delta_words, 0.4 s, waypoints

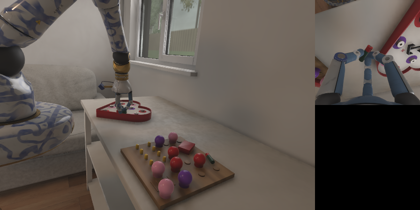R -150 262 796, 2 100 8, 24 -8 97, 6, tips 0 -18 147, 5 5 146, -6 5 145. Camera 352, 2 27 96, 100 -8 0

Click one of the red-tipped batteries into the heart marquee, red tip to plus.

R left 18 away 57 tipaway 2 ccw 43 close 4t500518491i482487486m517489488
